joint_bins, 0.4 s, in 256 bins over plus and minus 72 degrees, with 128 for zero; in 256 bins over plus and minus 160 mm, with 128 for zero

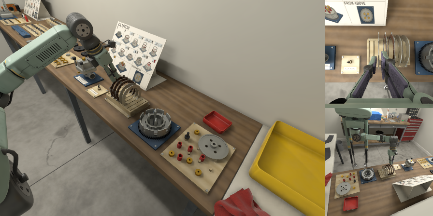R joints -95 84 63 102 96 94 -12, 644 378 154, 39 6 -92, 14 -99 0, 11. Torso joints 618. Base. Camera 378 -246 547, 52 54 -66, 76 -64 8

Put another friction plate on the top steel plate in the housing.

129 125 131 128 131 125 128 24 128 128 128 128
